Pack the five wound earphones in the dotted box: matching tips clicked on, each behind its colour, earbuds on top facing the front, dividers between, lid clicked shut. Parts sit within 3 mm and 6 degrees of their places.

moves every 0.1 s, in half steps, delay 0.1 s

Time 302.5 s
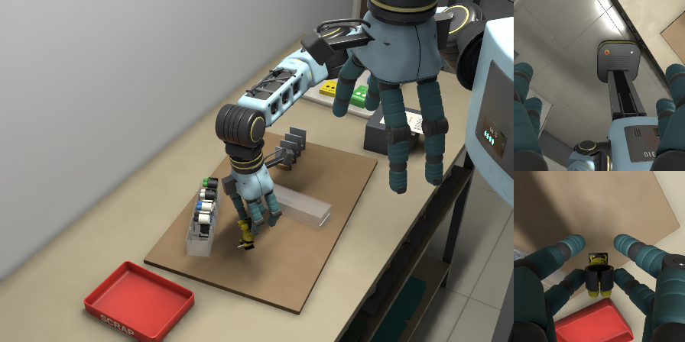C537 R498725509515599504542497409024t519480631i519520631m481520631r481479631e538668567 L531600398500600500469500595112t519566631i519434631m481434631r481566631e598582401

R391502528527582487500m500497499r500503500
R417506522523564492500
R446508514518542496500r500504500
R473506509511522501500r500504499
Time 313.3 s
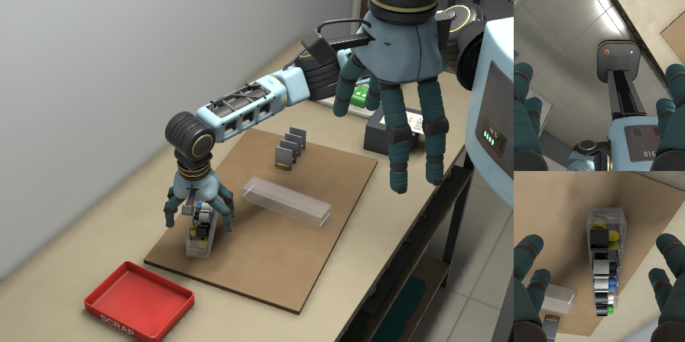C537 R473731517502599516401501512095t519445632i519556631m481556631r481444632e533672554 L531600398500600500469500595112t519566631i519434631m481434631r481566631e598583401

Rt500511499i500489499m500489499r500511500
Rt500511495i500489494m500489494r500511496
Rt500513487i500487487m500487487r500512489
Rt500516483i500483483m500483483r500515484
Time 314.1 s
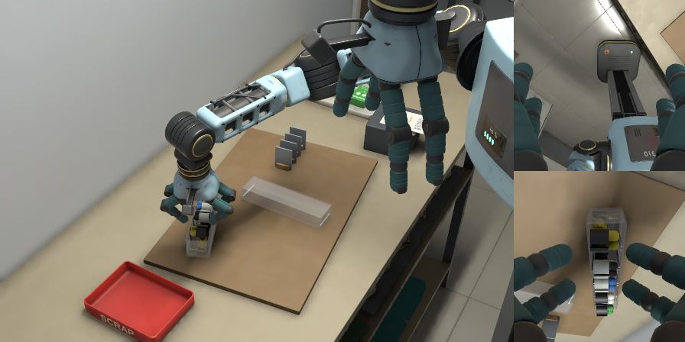C537 R473731517502599516401501512038t519473611i519527612m481527612r481472613e533672554 L531600398500600500469500595112t519566631i519434631m481434631r481566631e598583401

Rt500503499i500498498m500498498r500507497
Rt500503500i500497499m500497499r500502499
Rt500501499i500498499m500498499r500502499
Rt500503498i500494497m500494497r500504497
Rt500502499i500498499m500498499r500503499
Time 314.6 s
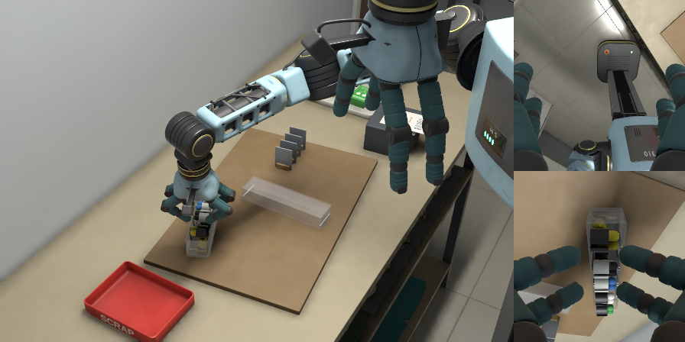C537 R473731517502599516401501512027t519479609i519522609m481522609r481478609e533672554 L531600398500600500469500595112t519566631i519434631m481434631r481566631e598583401

Rt500503499i500496498m500496498r500506498
R503500503t500499501i500501501m500501501r500499501
R503502509t500499501
R506506517500502500500
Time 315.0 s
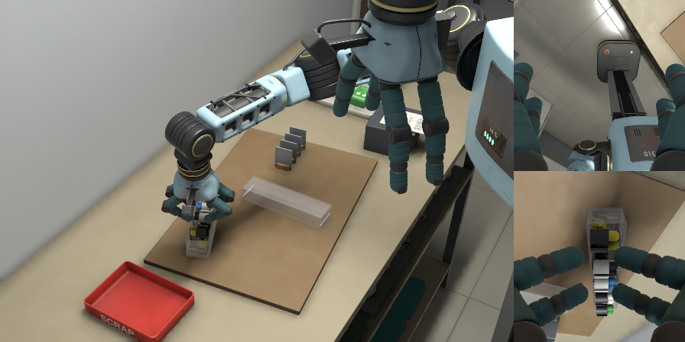C537 R473731517502599516401501512021t519482608i519518608m481518608r481483608e533672554 L531600398500600500469500595112t519566631i519434631m481434631r481566631e598583401

R507510527501506502500
R508518531
R506528525
R506534517500502500500
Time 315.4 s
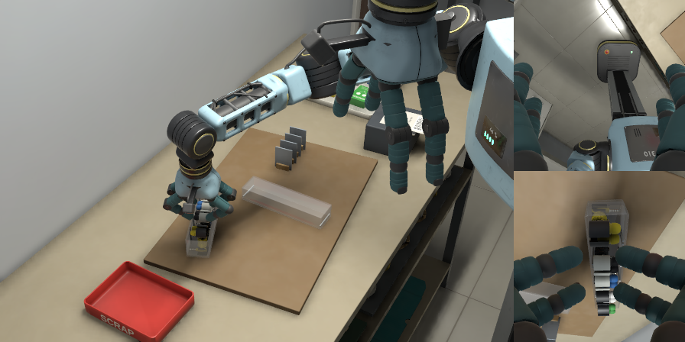C537 R473733520502599516401500514023t519480609i519520609m481520609r481480609e534672556 L531600398500600500469500595112t519566631i519434631m481434631r481566631e598583401

R503536509
R503530503
R502522499
R504512499
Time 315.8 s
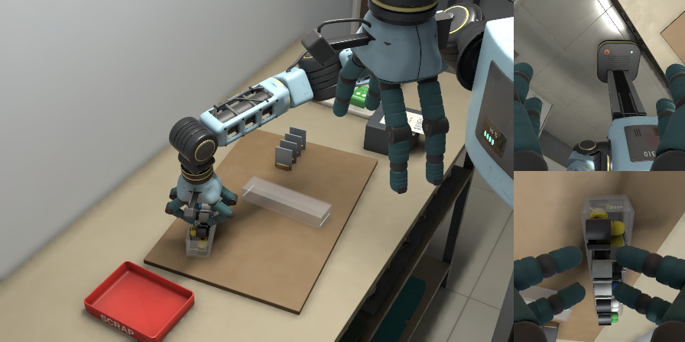C537 R474738522503599516401500515023t519480609i519520609m481520609r481480609e535674557 L531600398500600500469500595112t519566631i519434631m481434631r481566631e598583401

R504506499
hold
hold
hold
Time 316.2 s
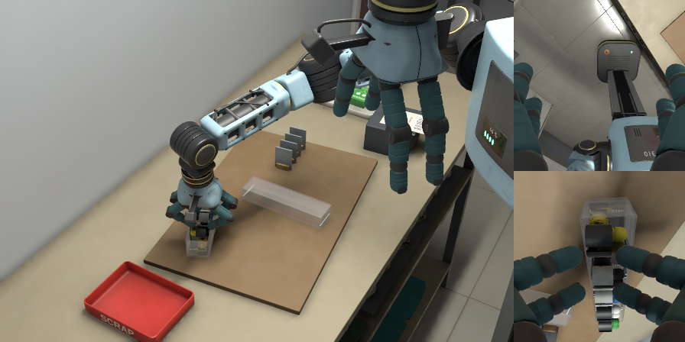C537 R474740522503599516401500515023t519480609i519520609m481520609r481480609e535674556 L531600398500600500469500595112t519566631i519434631m481434631r481566631e598583401

Rt500505500i500495500m500495500r500505500
hold
Rt500505500
Rt500505500i500495500m500495500r500505500
Rt500505500i500495500m500495500r500505500
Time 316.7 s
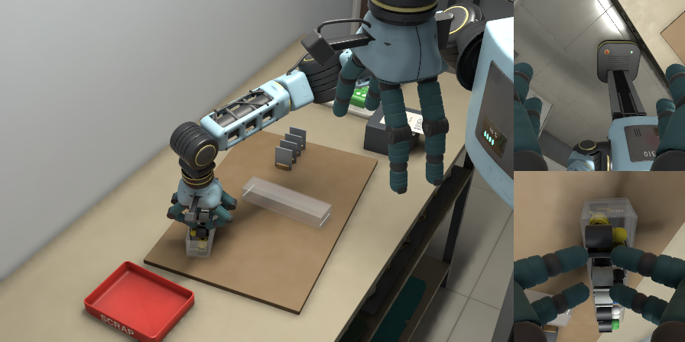C537 R474740522503599516401500515015t519485609i519516609m481516609r481484609e535674556 L531600398500600500469500595112t519566631i519434631m481434631r481566631e598583401

Rt500505500
Rt500499500i500500501m500495500r500505500
Rm500495500r500505500
Ri500500499
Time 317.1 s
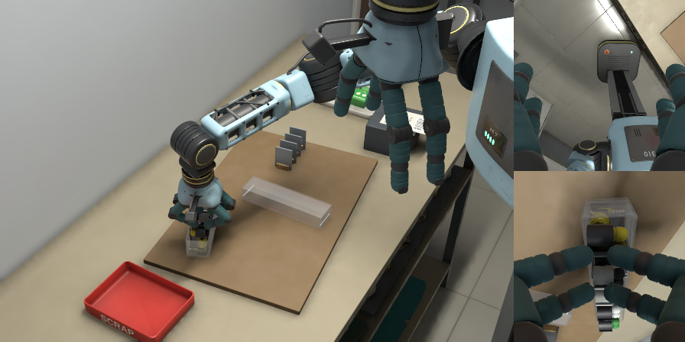C537 R474740522502599515401500515010t519488610i519514610m481511609r481489609e535674556 L531600398500600500469500595112t519566631i519434631m481434631r481566631e598583401

Rm500495501r500505501
Rt500501500i500499500m500499500r500501500
Rt500502499i500497499m500499499r500501499
Rm500499498r500501498
R503496501t500502499i500497499
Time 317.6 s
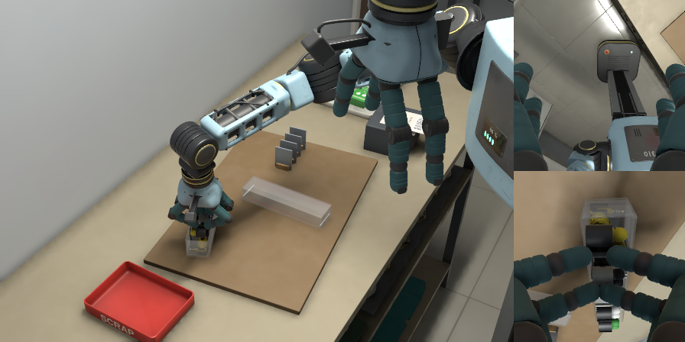C537 R474740522502599516401500515010t519487609i519513609m481507609r481493609e535674556 L531600398500600500469500595112t519566631i519434631m481434631r481566631e598583401

R503494501500498500500
R503494503500496500500
R504494505500494500500
R504496505500494500500
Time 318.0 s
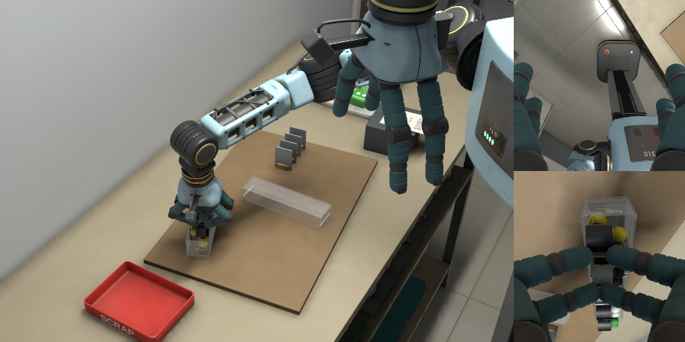C537 R474740522502599516401500514010t519487609i519513609m481507608r481493609e536674556 L531600398500600500469500595112t519566631i519434631m481434631r481566631e598583401

hold
hold
hold
hold
R503500501
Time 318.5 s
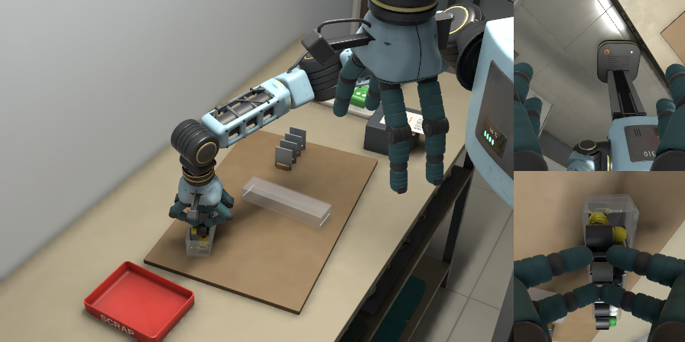C537 R474740523502599516401500512010t519487609i519513609m481507608r481493609e536674557 L531600398500600500469500595112t519566631i519434631m481434631r481566631e598583401

hold
R504502501
hold
hold
R502500499
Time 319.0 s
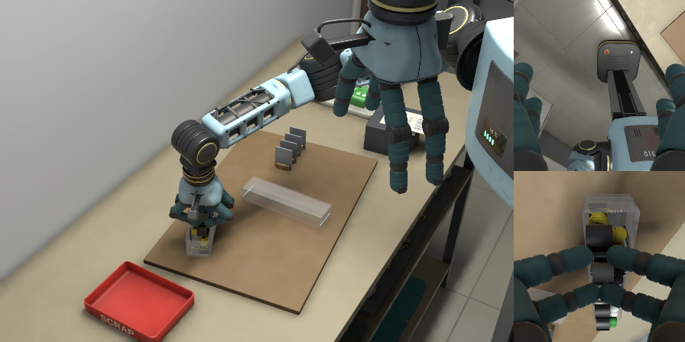C537 R474740523502599516401500512010t519487609i519513609m481507608r481493609e536674557 L531600398500600500469500595112t519566631i519434631m481434631r481566631e598583401

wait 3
Rt500501500i500498499
Rt500500501i500500501m500501500r500501500
Rt500498500i500502500m500502500r500498500
Rt500495500i500505500m500504500r500495500
Rt500490500i500510500m500512500r500488500
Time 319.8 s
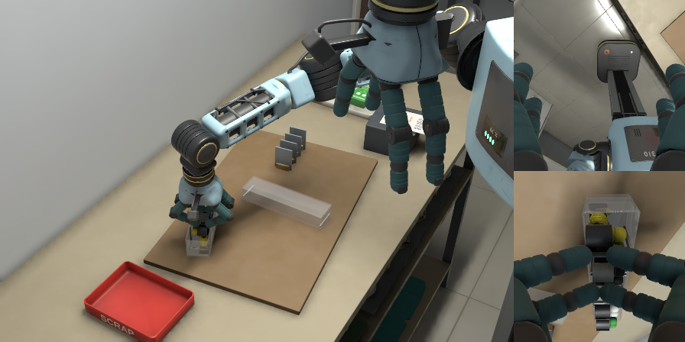C537 R474740523502599515401500512011t519486609i519514610m481508609r481492609e536674557 L531600398500600500469500595112t519566631i519434631m481434631r481566631e598583401

Rt500490499i500506499r500489500
Rt500497499
Rt500501500r500496500
R502494499
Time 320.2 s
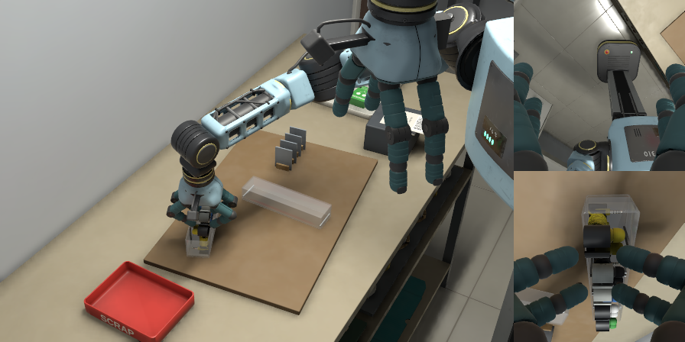C537 R474740523502599516401500512026t519478608i519520609m481519609r481482609e536674557 L531600398500600500469500595112t519566631i519434631m481434631r481566631e598583401

R502488499
R503480495r500499500
R503470489
R502462480
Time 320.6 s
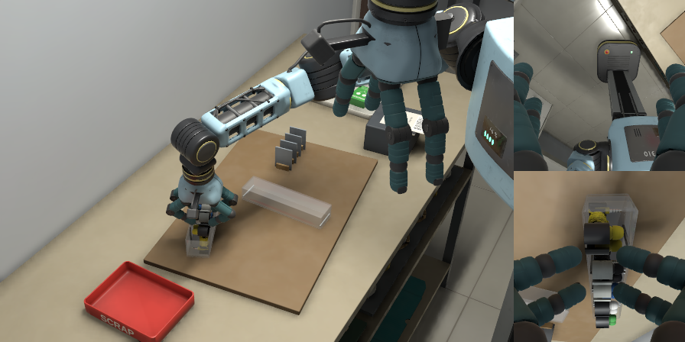C537 R474738523502599516401500512025t519480609i519520609m481520609r481480609e536674557 L531600398500600500469500595112t519566631i519434631m481434631r481566631e598583401

R499460473
R499464471
R497472473
R500482481
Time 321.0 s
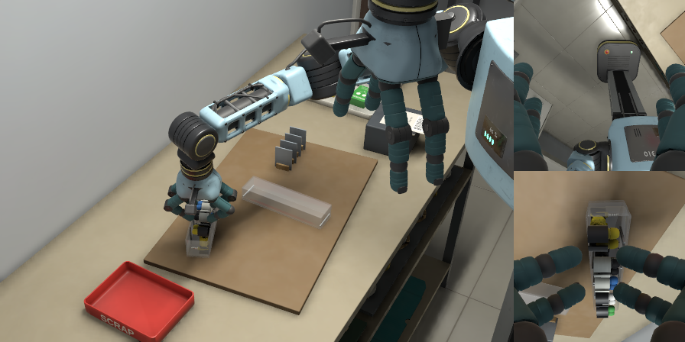C537 R473733519502599516401500512025t519480609i519520609m481520609r481480609e534673556 L531600398500600500469500595112t519566631i519434631m481434631r481566631e598583401

hold
R503494495
hold
hold
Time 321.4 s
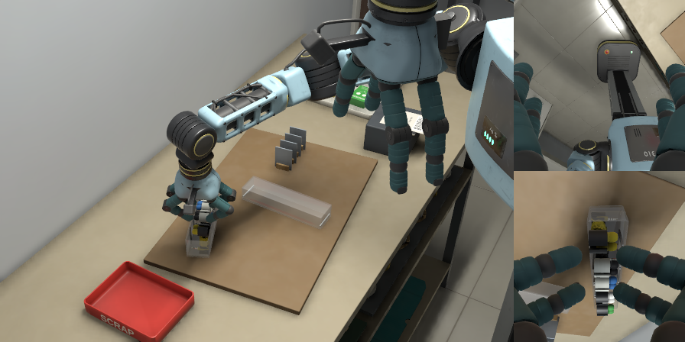C537 R473731517502599516401500512025t519480609i519520609m481520609r481480609e534672555 L531600398500600500469500595112t519566631i519434631m481434631r481566631e598583401

hold
R503498509
R505498522
R505498540
R507498552500502500500
R505498553
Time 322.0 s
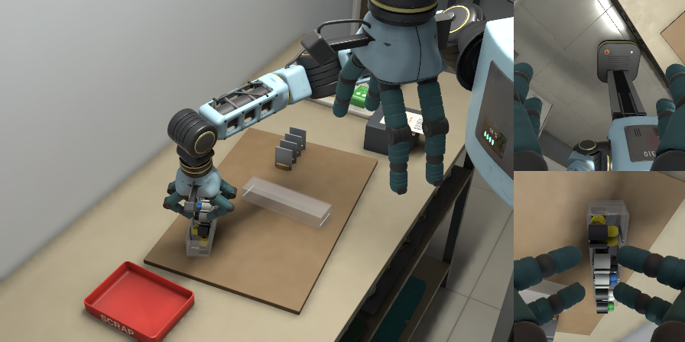C537 R474731520502599516401500512025t519480609i519520609m481520609r481480609e534672557 L531600398500600500469500595112t519566631i519434631m481434631r481566631e598583401

R506500542e509490527
R505500528
hold
hold
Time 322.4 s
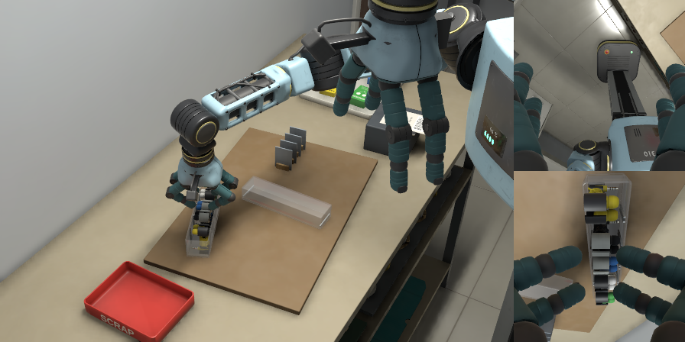C537 R474731527502599515401500513025t519480609i519520609m481520609r481480609e536671562 L531600398500600500469500595112t519566631i519434631m481434631r481566631e598583401

hold
R502498499
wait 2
R502500506501502502500
R504502513
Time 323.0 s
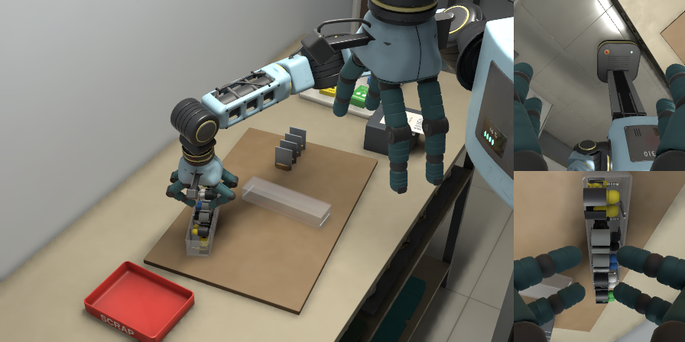C537 R474731528502599516401500513025t519480609i519520609m481520609r481480609e536670562 L531600398500600500469500595112t519566631i519434631m481434631r481566631e598583401

R506508523
R506512532
R506522530
R506530523
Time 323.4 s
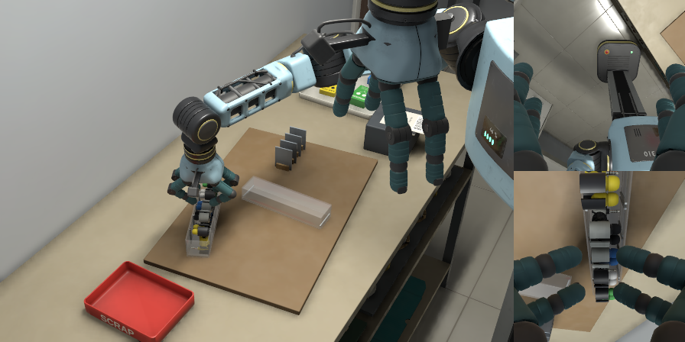C537 R474733531502599516401500514025t519480609i519520609m481520609r481480609e537670564 L531600398500600500469500595112t519566631i519434631m481434631r481566631e598583401

R504534513
R504534505
R504526501
R503518501
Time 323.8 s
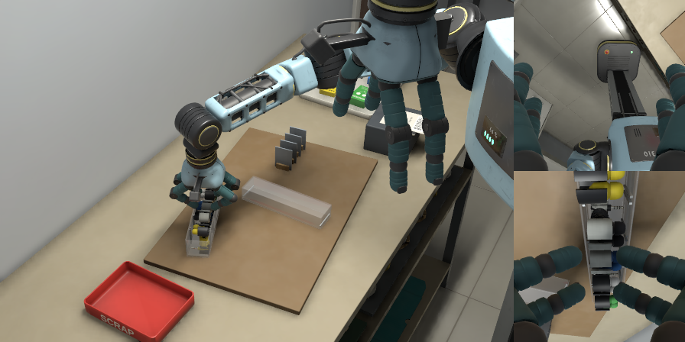C537 R475738534502599516401500514025t519480609i519520609m481520609r481480609e539672565 L531600398500600500469500595112t519566631i519434631m481434631r481566631e598583401

hold
R502504499
hold
hold
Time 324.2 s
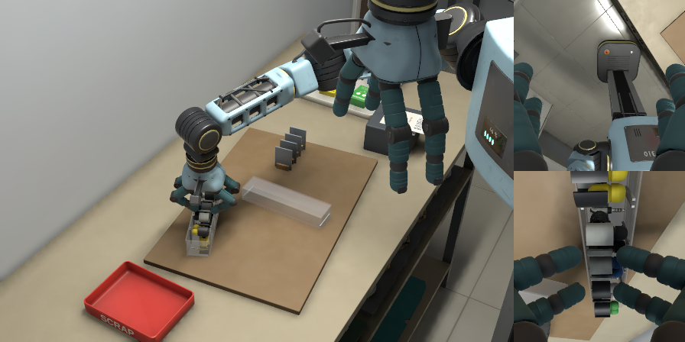C537 R475740534502599516401500514025t519480609i519520609m481520609r481480609e539672564 L531600398500600500469500595112t519566631i519434631m481434631r481566631e598583401

R504498499
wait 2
Rt500505500i500496500m500495500r500505500
hold
Rt500505500i500496500r500505500
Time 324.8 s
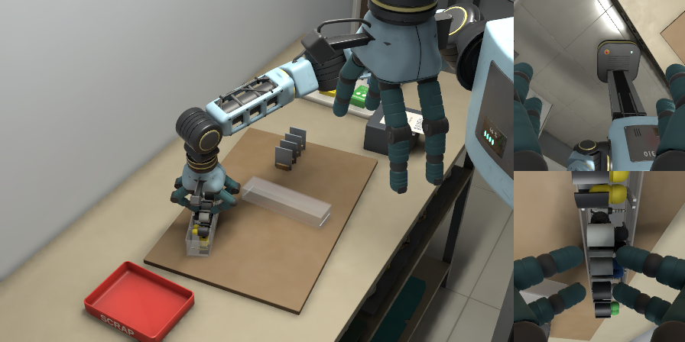C537 R475740534502599516401500514021t519482609i519519609m481518609r481482609e539673564 L531600398500600500469500595112t519566631i519434631m481434631r481566631e598583401

Rt500505500i500496500m500495500r500505500
Rt500505500i500496500m500495500r500505500
Rt500505500i500496500r500505500
Rt500505500i500496500m500495500r500505500
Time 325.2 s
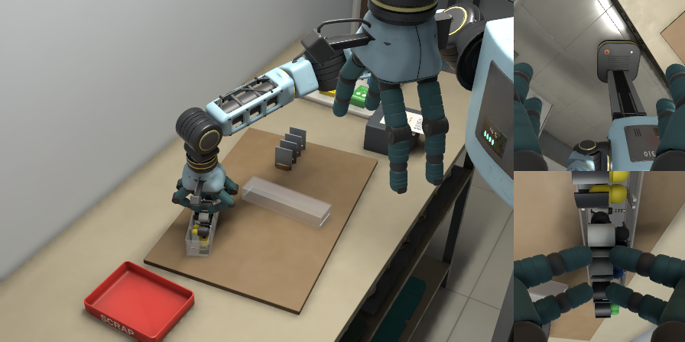C537 R475740534502599516401500514011t519488609i519514609m481512609r481487609e539673564 L531600398500600500469500595112t519566631i519434631m481434631r481566631e598583401

Rt500499500i500501500m500495500r500505500
Rr500505500
Ri500500499m500495500r500505500
Rt500502499i500498499m500500499r500501499
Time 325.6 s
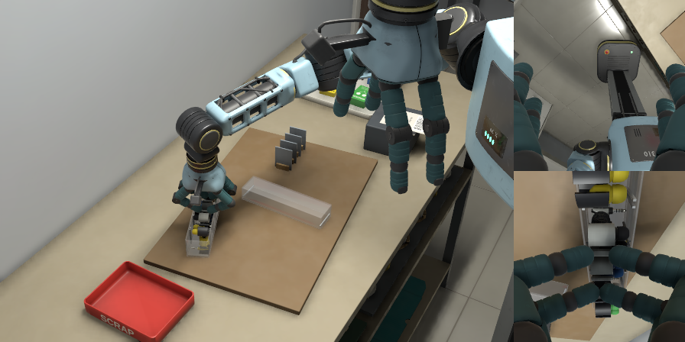C537 R475740534502599516401500514011t519488609i519515609m481507609r481493609e539673564 L531600398500600500469500595112t519566631i519434631m481434631r481566631e598583401

Rt500503499i500497499m500499499
hold
R502496499m500499499
R501494497
R502492493500496500500
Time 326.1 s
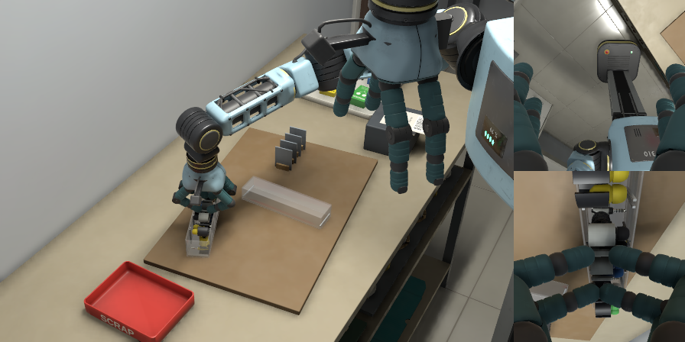C537 R475740534502599516401500514010t519489609i519515609m481507608r481493608e539673564 L531600398500600500469500595112t519566631i519434631m481434631r481566631e598583401

R503494491500494500500
hold
R504496494
hold
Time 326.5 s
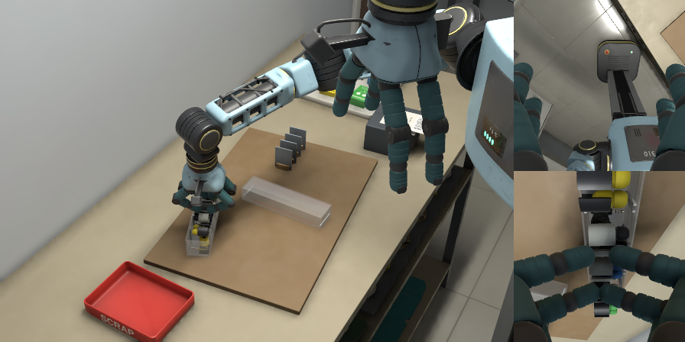C537 R475739533502599516401500511010t519489609i519515609m481507608r481493608e539672564 L531600398500600500469500595112t519566631i519434631m481434631r481566631e598583401

hold
R502498499
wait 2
R502500499
R502502499
R502504499
hold
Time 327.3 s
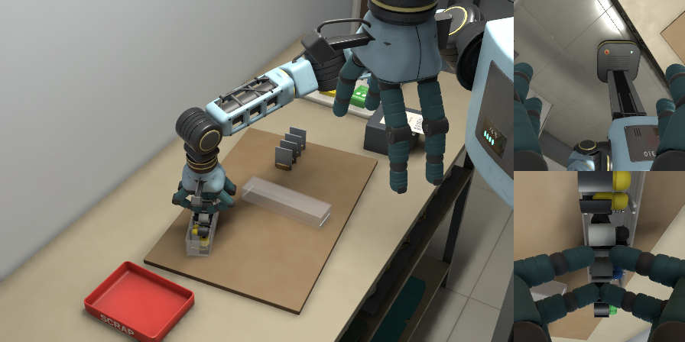C537 R475739533502599516401500511010t519489609i519515609m481507608r481493608e539672564 L531600398500600500469500595112t519566631i519434631m481434631r481566631e598583401

hold
R504500499
hold
hold
R502500499
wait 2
Rt500501500i500499500
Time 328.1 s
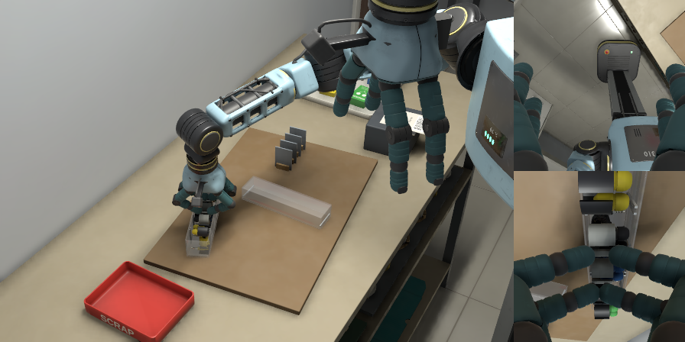C537 R475740533501599516401500511010t519489609i519515609m481507608r481493608e539673564 L531600398500600500469500595112t519566631i519434631m481434631r481566631e598583401

Rt500499500i500501500m500501500r500499500
Rt500496500i500504500m500504500r500496500
Rt500494500i500506500m500506500r500494500
Rt500490500i500508500m500512500r500489500
Rt500494500i500503500
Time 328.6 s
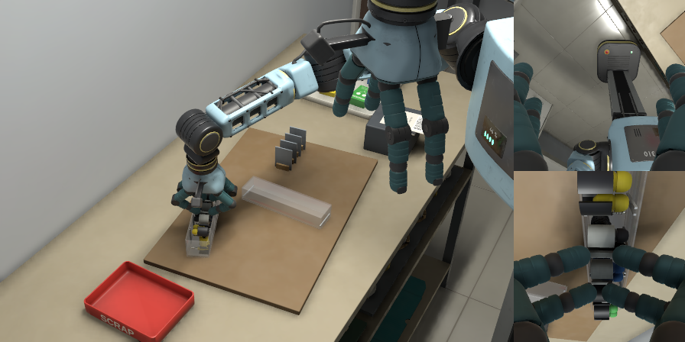C537 R475740533502599516401500511018t519485609i519519609m481511608r481489608e539673564 L531600398500600500469500595112t519566631i519434631m481434631r481566631e598583401

Rm500507501
hold
R502492499i500499500
R501486497m500501500r500499501
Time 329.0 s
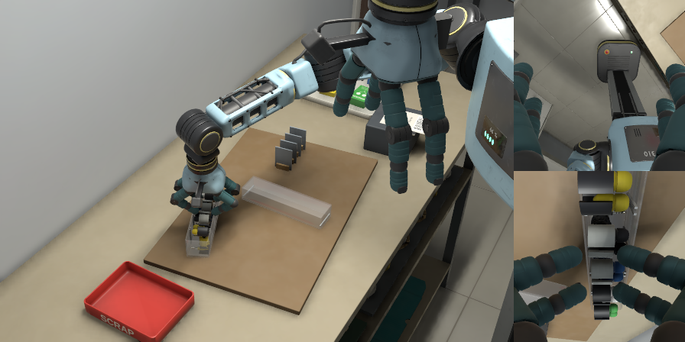C537 R475740533502599516401500511025t519480609i519521609m481519609r481481609e539673564 L531600398500600500469500595112t519566631i519434631m481434631r481566631e598583401

R501474491
R501464485
R501460477
R501462470
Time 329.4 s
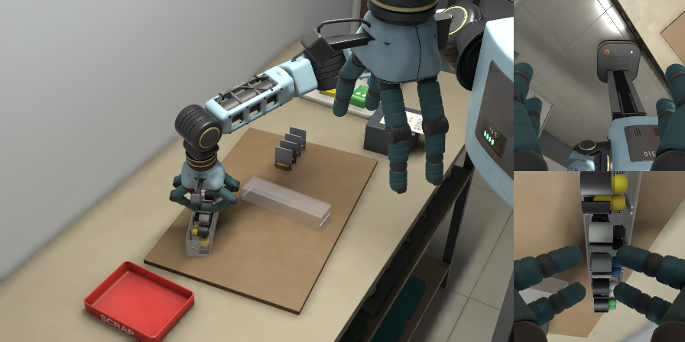C537 R475736531501599516401500511024t519480609i519520609m481520609r481480609e538672564 L531600398500600500469500595112t519566631i519434631m481434631r481566631e598583401

R501468470
R499476477
R499484485
hold
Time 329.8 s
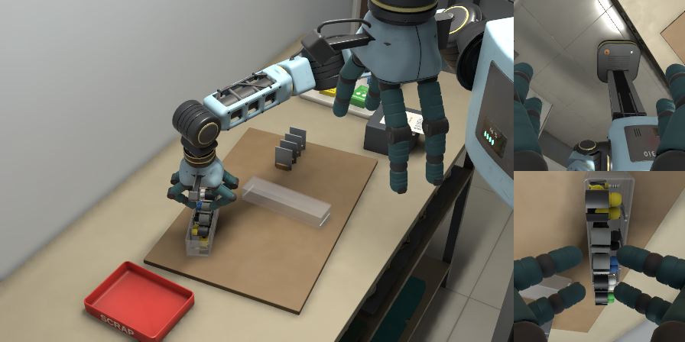C537 R474732527501599516401500511024t519480609i519520609m481520609r481480609e537671562 L531600398500600500469500595112t519566631i519434631m481434631r481566631e598583401

hold
R504498499
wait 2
R501498491
R502498480
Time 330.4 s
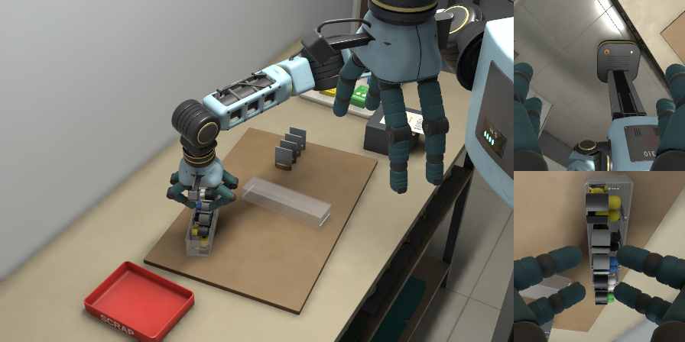C537 R474731527501599516401500511024t519480609i519520609m481520609r481480609e536671562 L531600398500600500469500595112t519566631i519434631m481434631r481566631e598583401

R501498464
R501498453
R501498453
R502498461
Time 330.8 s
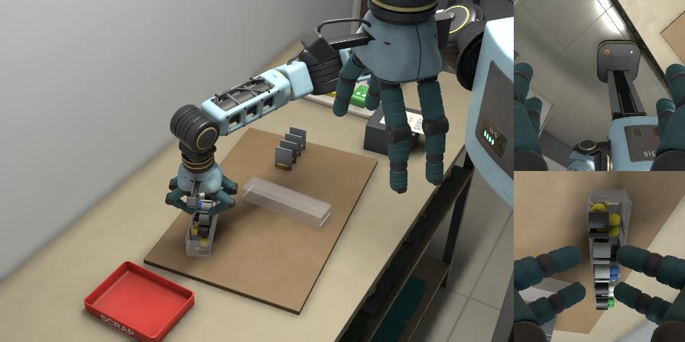C537 R474731521502599516401500511024t519480609i519520609m481520609r481480609e535672559 L531600398500600500469500595112t519566631i519434631m481434631r481566631e598583401

R502498474
hold
hold
hold
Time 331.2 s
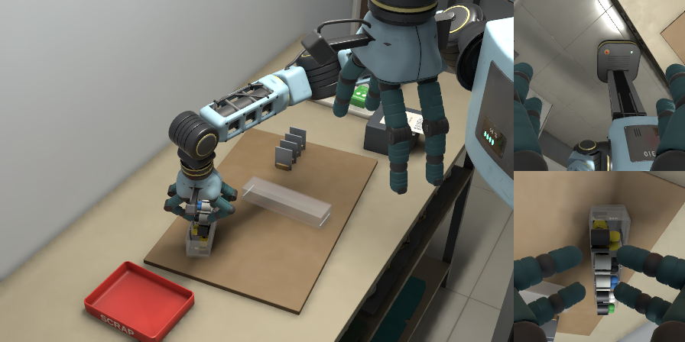C537 R474731517502599516401500511024t519480609i519520609m481520609r481480609e534672555 L531600398500600500469500595112t519566631i519434631m481434631r481566631e598583401

hold
R502500506
R503504514
R504508524500502500500
R506514532
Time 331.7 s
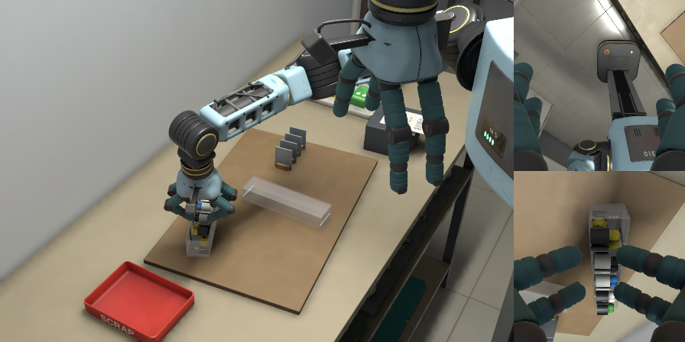C537 R474732518502599516401500511024t519480609i519520609m481520609r481480609e534672556 L531600398500600500469500595112t519566631i519434631m481434631r481566631e598583401

R508524529
R506532523500502500500
R504534511
R504532505
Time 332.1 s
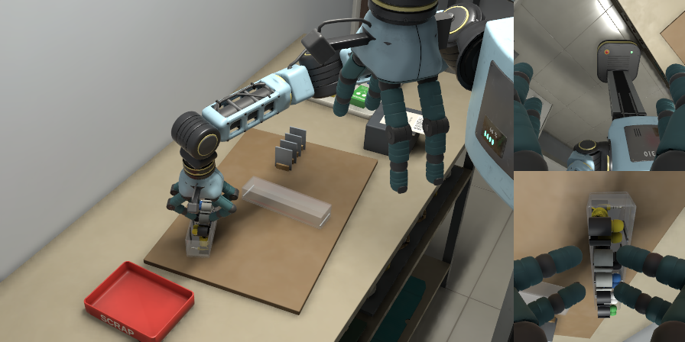C537 R474736523502599516401500512024t519480609i519520609m481520609r481480609e536673558 L531600398500600500469500595112t519566631i519434631m481434631r481566631e598583401

R503526501
R502518499
hold
hold
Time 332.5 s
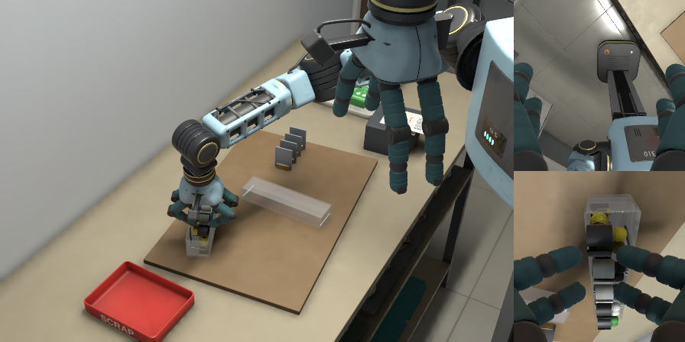C537 R474740523502599516401500512024t519480609i519520609m481520609r481480609e536674557 L531600398500600500469500595112t519566631i519434631m481434631r481566631e598583401

hold
hold
Rt500505500i500495500m500495500r500505500
hold
Rt500505500i500495500m500495500r500505500
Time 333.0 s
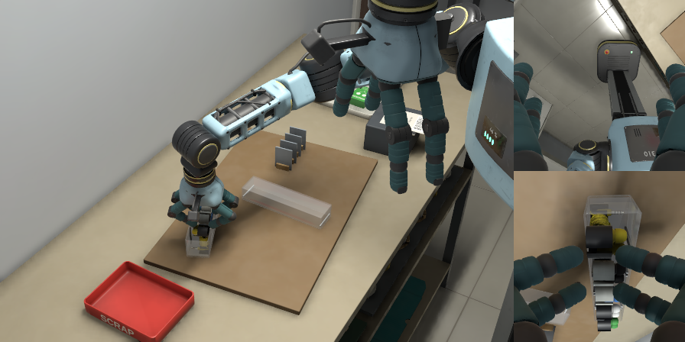C537 R474740523502599516401500512020t519482609i519518609m481518609r481482609e536675557 L531600398500600500469500595112t519566631i519434631m481434631r481566631e598583401

Rt500505500i500495500m500495500r500505500
Rt500505500i500495500m500495500r500505500
Rt500505500i500495500m500495500r500505500
Rt500499500i500495500m500495500r500505500
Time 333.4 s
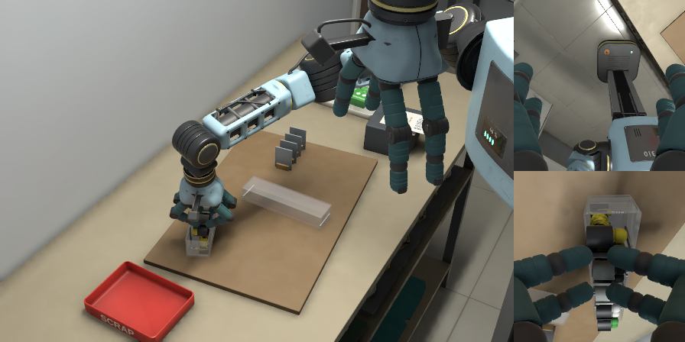C537 R474740523502599516401500512010t519488609i519513609m481512609r481488609e536675557 L531600398500600500469500595112t519566631i519434631m481434631r481566631e598583401

Ri500500499m500495500r500505499
Rt500499499i500500499m500495500r500505500
Rm500495500r500505500
Rt500502499i500496499m500499499r500501499
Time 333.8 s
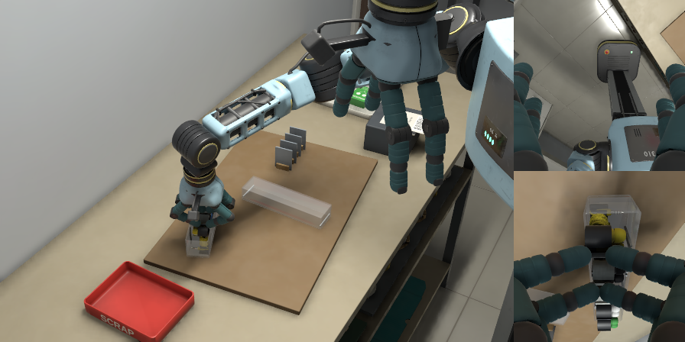C537 R474740523502599516401500512010t519487609i519513609m481507609r481493609e536675557 L531600398500600500469500595112t519566631i519434631m481434631r481566631e598583401

Rt500503499i500496498m500499498r500501498
hold
R504498501i500496498
R503496501
R500494500500498500500
R497494499
R499494498500496500500
